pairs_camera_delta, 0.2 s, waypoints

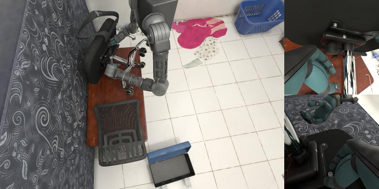R -261 -423 1374, -84 24 49, -26 61 -75, 11, tips 15 29 124, 15 65 125, 7 43 74, -10 40 66. L -200 -239 1331, 52 -33 78, 83 -3 -56, 22, tips 15 -29 124, 21 -66 126, 4 -66 125, -12 -66 122. Base. Camera 1839, 1 -34 -94

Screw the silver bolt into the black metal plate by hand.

R: position x=-1 y=+0 z=-2 rotation rx=+15.0 ry=+5.6 rz=-0.3 grip=+1 thumb thumb_x=+0 thumb_y=-1 thumb_z=+0 index index_x=+0 index_y=-1 index_z=+0 middle middle_x=+0 middle_y=+0 middle_z=+0 ring ring_x=+0 ring_y=+0 ring_z=+0 | L: position x=-1 y=+0 z=+0 thumb thumb_x=+0 thumb_y=+0 thumb_z=+0 index index_x=+0 index_y=+0 index_z=+0 middle middle_x=+0 middle_y=+0 middle_z=-1 ring ring_x=+0 ring_y=+1 ring_z=+0 | base forward=+0 left=+0 turn_left=+0.0
